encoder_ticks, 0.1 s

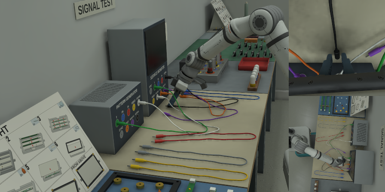R joints 33 28 98 32 32 -58, 627 -300 24, 51 0 -86, 0 100 0, 22. Torso joints 259. Camera 380 1316 631, 21 -92 -33, -98 -20 -7
2429,2370,3159,2410,2412,1392,22,259

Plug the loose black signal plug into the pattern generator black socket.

2428,2376,3163,2419,2403,1383,23,259
